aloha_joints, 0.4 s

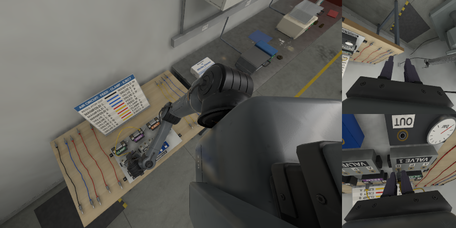R joints 22 15 -78 74 36 -79 79, 437 -117 77, 42 -38 -82, 65 76 -2, 16. L joints -48 27 -8 130 10 -38 6, 301 276 216, 68 -1 -73, 18 97 16, 31. Torso joints 737. Base. Head -87 67. Camera 163 -58 966, 2 -39 -92, -100 -5 0
[-0.843, 0.473, -0.136, 2.266, 0.176, -0.659, 0.113, 0.33, 0.382, 0.258, -1.360, 1.297, 0.625, -1.378, 1.382, 0.17, 0.737, 0.000, 0.000, 0.000, -1.519, 1.173]

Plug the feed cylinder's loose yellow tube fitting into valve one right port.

[-0.844, 0.472, -0.137, 2.267, 0.177, -0.659, 0.113, 0.33, 0.367, 0.257, -1.329, 1.299, 0.607, -1.368, 1.373, 0.28, 0.737, 0.000, 0.000, 0.000, -1.519, 1.173]
